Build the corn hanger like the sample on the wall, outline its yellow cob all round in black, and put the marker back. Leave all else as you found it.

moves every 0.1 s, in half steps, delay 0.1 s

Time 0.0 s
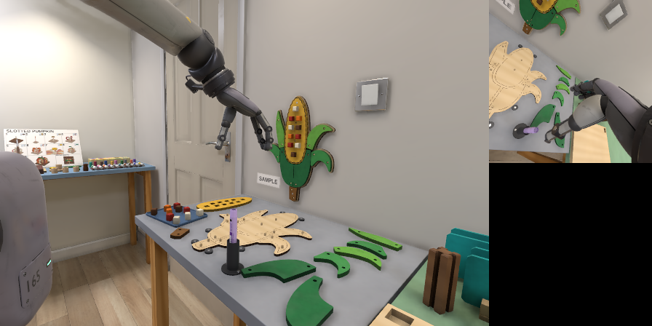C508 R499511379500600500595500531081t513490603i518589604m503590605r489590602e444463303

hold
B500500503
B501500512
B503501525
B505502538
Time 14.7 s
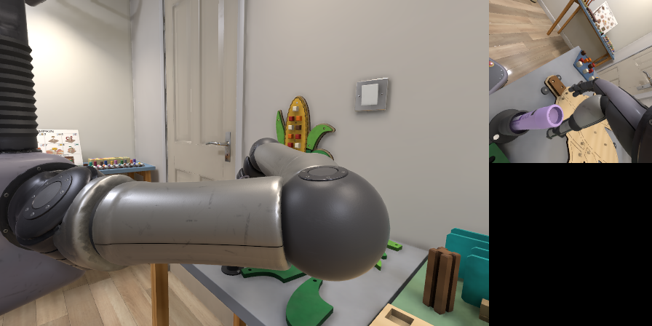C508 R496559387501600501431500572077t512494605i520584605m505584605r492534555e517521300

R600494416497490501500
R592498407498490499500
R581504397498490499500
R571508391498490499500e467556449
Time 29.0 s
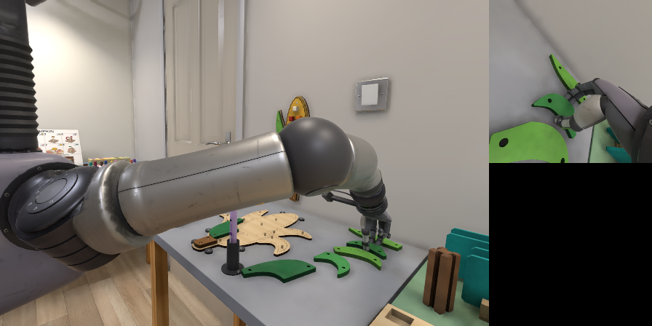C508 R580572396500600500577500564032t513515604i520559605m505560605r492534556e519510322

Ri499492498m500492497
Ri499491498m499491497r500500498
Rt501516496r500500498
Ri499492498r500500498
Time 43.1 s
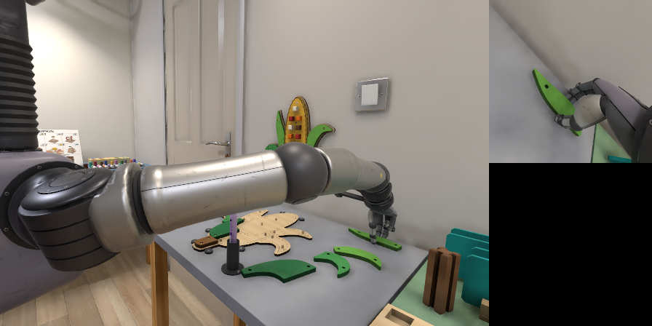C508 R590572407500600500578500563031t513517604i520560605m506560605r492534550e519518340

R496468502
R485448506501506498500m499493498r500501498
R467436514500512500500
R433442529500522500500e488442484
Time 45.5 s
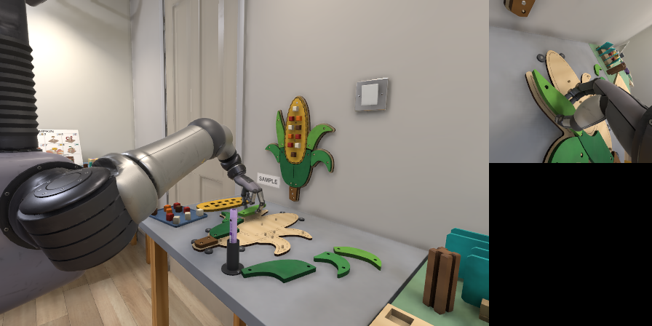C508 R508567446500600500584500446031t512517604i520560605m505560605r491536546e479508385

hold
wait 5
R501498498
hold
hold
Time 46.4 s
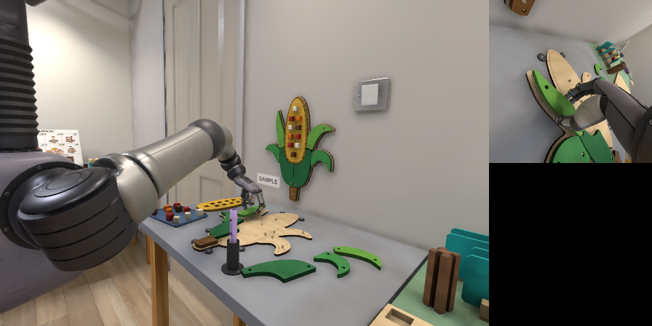C508 R508567446500600500584500446031t512517604i520560605m505560605r491536546e479509385

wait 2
R499500497
R504504498
R506506497500502500500
R504508498
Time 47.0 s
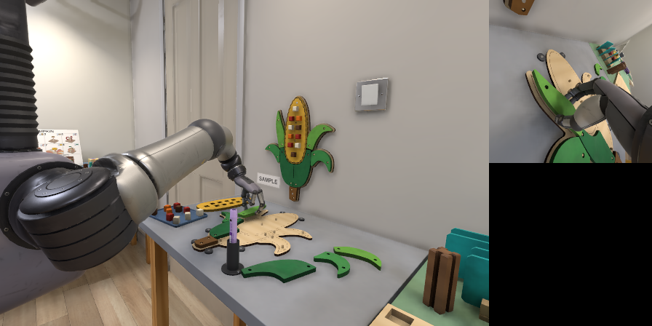C508 R508567446500600500584500446031t512517604i520560605m505560605r491536546e479509385

R501508498
R499510497
R499510497
R499512497
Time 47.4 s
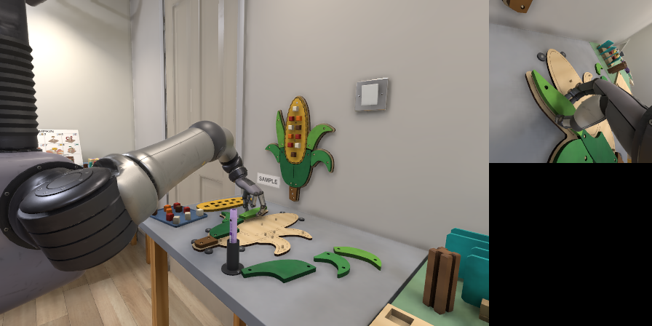C508 R509569446500600500584500445031t512517604i520559605m505560605r491536546e479510385

R498510499
hold
hold
R498500499t502513498i499494499m500495499
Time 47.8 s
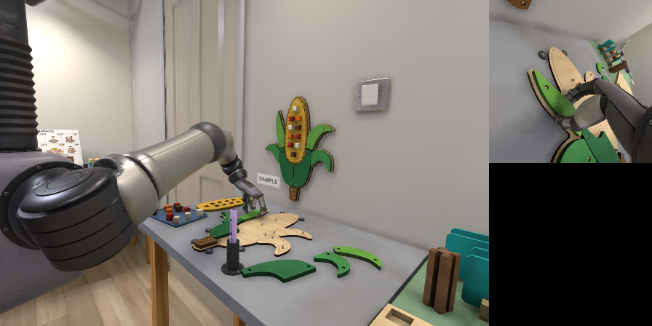C508 R509570446500600500584500445031t512517604i520559605m505560605r491536546e479510385

R498498499t501504500i500498500m500498500
Rt500499500i500501500m500501500
Rt500498500i500502500m500502500
Rt500497500i500504500m500504500
Rt500496500i500505500m500505500
Ri500507500m500506500r500499504
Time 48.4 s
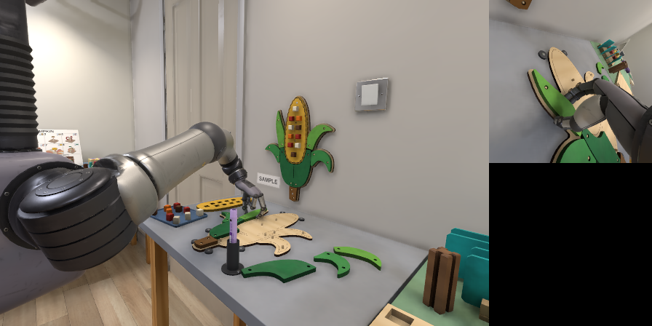C508 R509570446500600500584500445037t512513605i520562605m505563605r491536546e479510385

Ri500506500m500505500r500499505
Ri500505500m501504500r500500505
R499488497t501498500m501505500r501499505
R501470498i500501500
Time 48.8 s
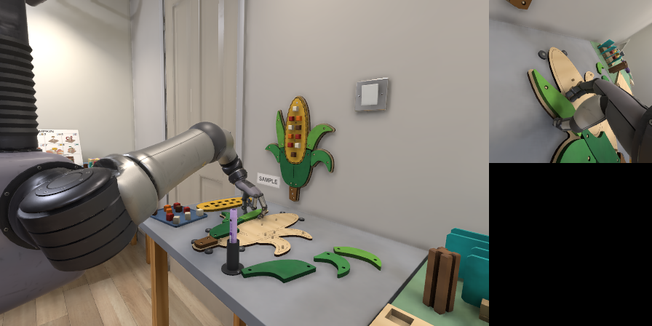C508 R509570446500600500584500445046t512511605i520569605m505569605r491535552e479510385

R512450486500492500500m500501500r500499503e520464477
R531440469500480500500m500499500
R554444445501464498500m500498500r500500501
R574460427500450500500
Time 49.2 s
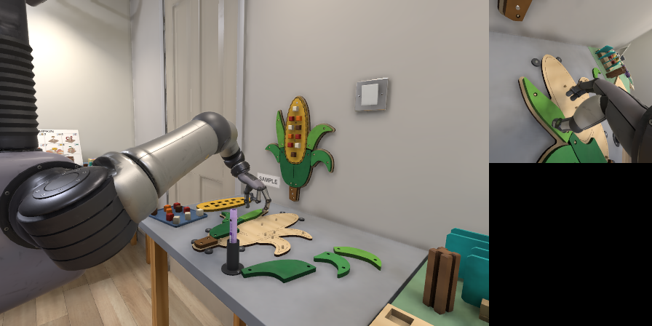C508 R512563443500600500587500451049t513509605i520570605m506571605r491534555e482505382

R585474415500438500500e583422377
R589484408500430500500e586440365
R589488408500424500500e584460355
R586492409500420500500
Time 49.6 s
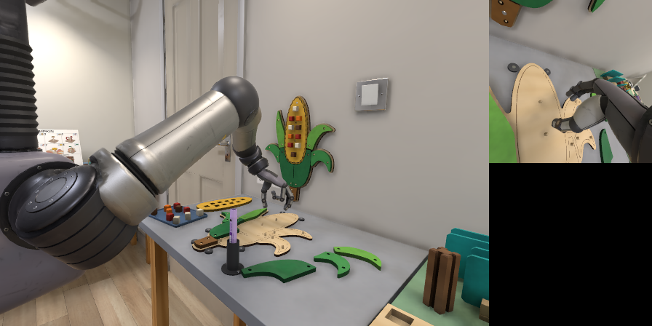C508 R527558429500600500599500485048t513509605i520570605m506570605r492534555e495491363

R584496412499418502500
R584500412499418502500
R584504412500418500500e560546348
R587506411499420497500e553566353
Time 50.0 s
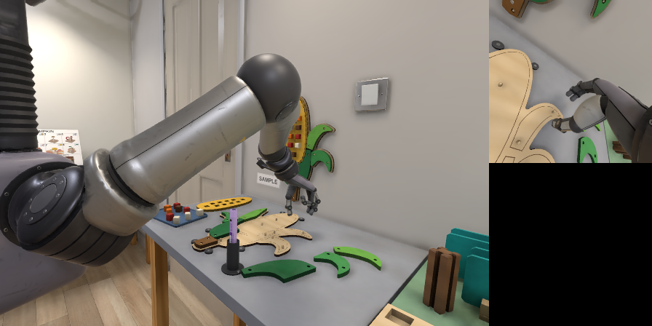C508 R542558413499600500594501533048t513509605i520570605m506570605r492534555e507489337

R590510410499422497500
R592510410499426497500
R588514414501434498500
R579518421501446498500
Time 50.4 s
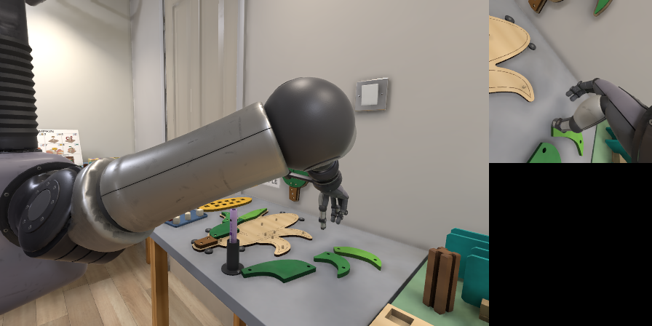C508 R557559398500600500570500571048t513509605i520570605m506570605r492534555e515501313

R560524438498460499500
R539530460498474499500
R519528479498486499500
R507518492
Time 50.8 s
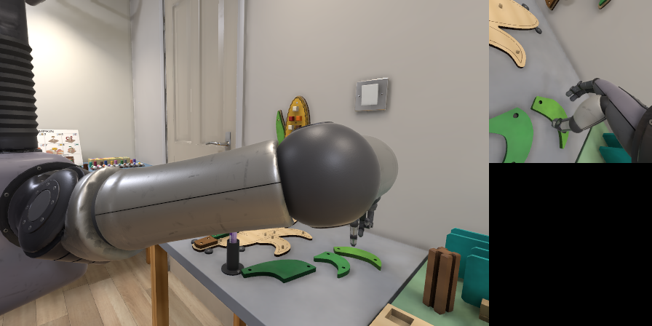C508 R567564388500600500552500585048t513509605i520570605m506570605r492534555e517512304

hold
hold
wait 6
R497500501
hold
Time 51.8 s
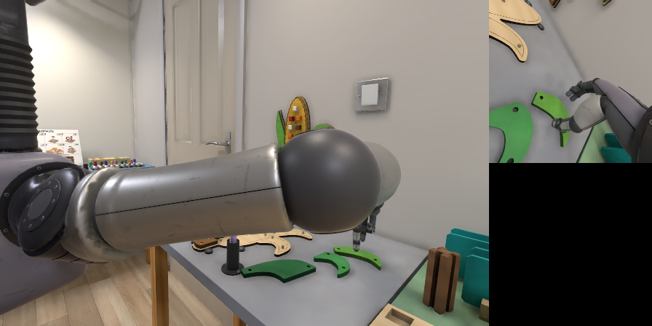C508 R568566387500600500551500586048t513509605i520570605m506570605r492534555e517514304

hold
R498512503
R497524505
R498534503
R499532502500498500500
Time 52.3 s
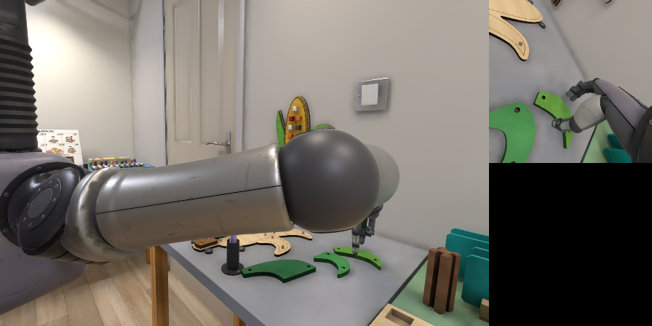C508 R568568388500600500551500586048t513509605i520570605m506570605r492534555e517514305

R497522501
hold
R497502501
hold
hold
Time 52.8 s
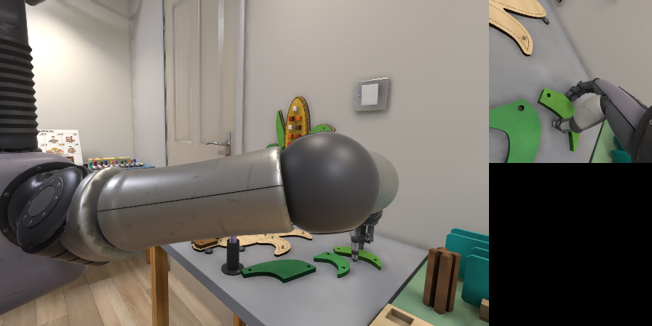C508 R568572388500600500550500586048t512509605i520570605m506570605r492534555e518514305

Rt500505500i500495500m500495500
hold
Ri500495500m500495500
Rt500504500i500495500m500495500
Rt500504500i500495500m500495500
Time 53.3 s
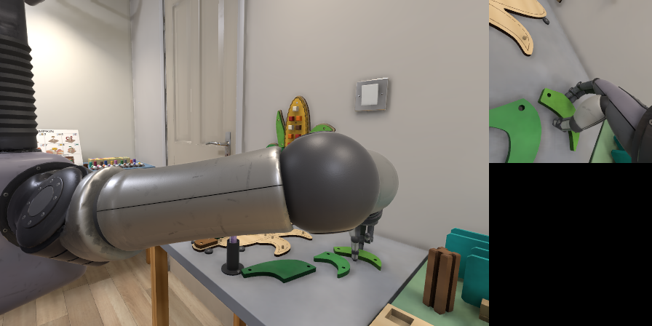C508 R568572388500600500550500586041t512511605i520565605m506564605r492534555e518514305

Rt500505500i500495500m500495500
Ri500495500m500495500
Rt500505500i500496500m500495500
Rt500501500i500498500m499500500
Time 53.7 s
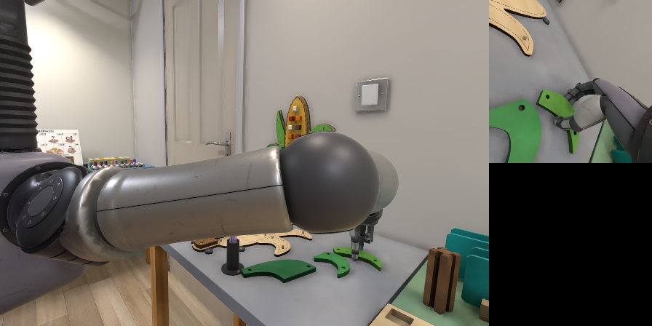C508 R568572388500600500550500586034t512513605i520559605m506559605r492534555e518514305

Rt501508499m500499499
Rt501514498i499496499m500496499r500500497
Rt502518496i499493498m500493497
Rt501517497
Rt501517497i499491498m499491498r500500498
Rr500500498
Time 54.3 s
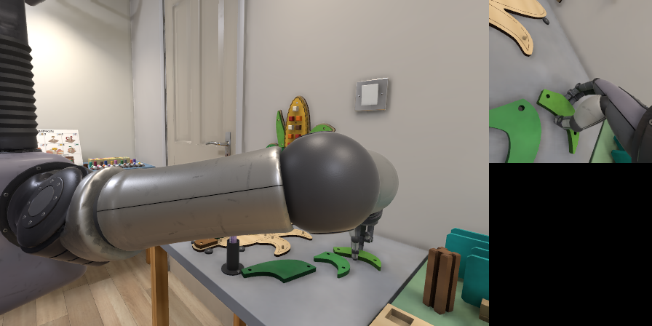C508 R568572388500600500550500586031t513515604i520558605m505558605r492534553e518514305

Rm500492498r500500498
hold
Rr500500498
R500498500
R500488500
R497472501r500501498
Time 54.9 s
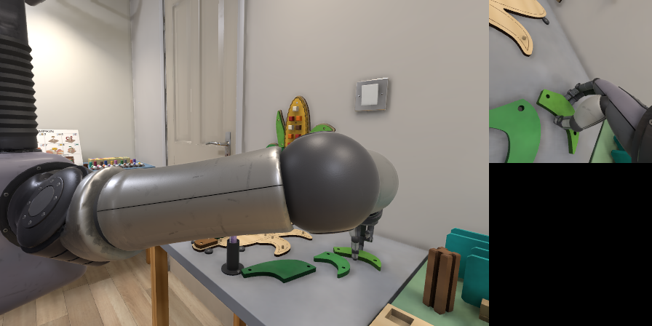C508 R568572388500600500550500586031t513514605i520558605m506557605r492534549e518514306

R485450510501494498500
R469436522501486498500e499490502
R444442542500472500500
R423458560500460500500r500501499
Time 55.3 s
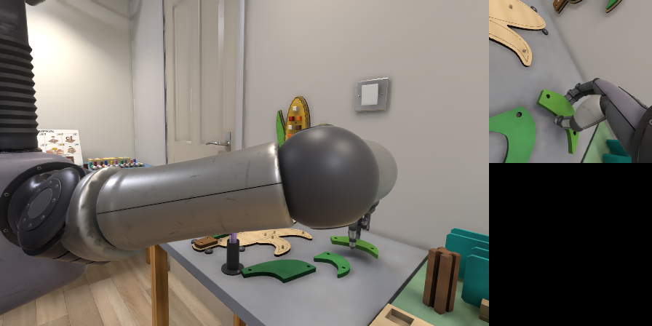C508 R565564390500600500546499589031t512514605i520558605m506557605r492535547e517513305

R406480573500450500500
R398494578500444500500
R396502582500442500500
R397508580500444500500
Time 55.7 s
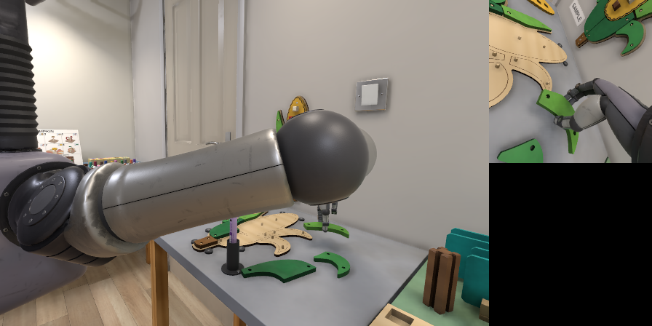C508 R550560402500600500519500598031t512514605i520558605m506557605r492536547e518509310

R406514573500452500500
R419520562500462500500
R441526543502474501500
R464530528502484501500e504512525
